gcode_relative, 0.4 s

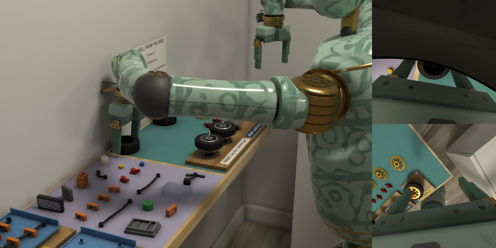R 482 -313 131, 0 0 -100, -32 -95 0, 110. L 604 271 23, 12 1 -99, 19 -98 1, 82. Camera -271 1196 558, 55 -75 -36, -81 -59 -1

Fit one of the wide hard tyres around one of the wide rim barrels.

T2 G91 G1 X0.5 Y-0.4 Z-0.3 A0.0 B0.1 C0.0 S62.4
